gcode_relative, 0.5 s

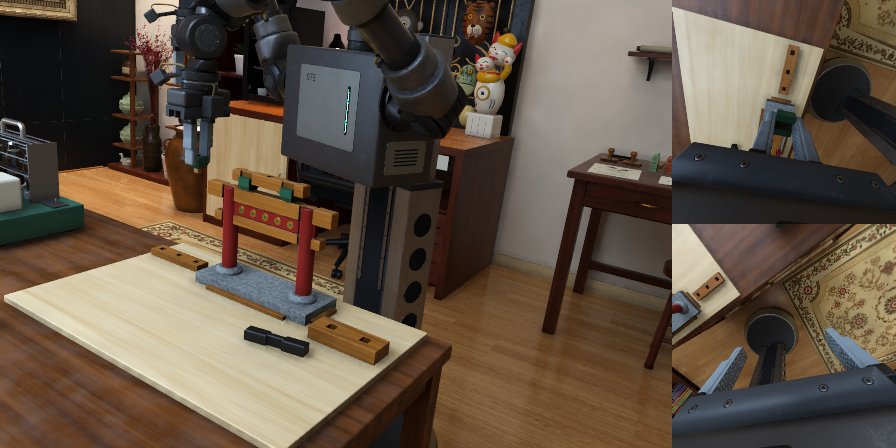R 358 -220 1096, 1 0 -100, -1 -100 0, 110. L 471 74 990, 1 0 -100, -95 -32 -1, 23. Camera 922 1043 1209, -60 -74 -30, -79 61 9

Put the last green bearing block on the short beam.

T2 G91 G1 X-33.4 Y100.0 Z47.3 A0.0 B0.0 C0.0 S0.5
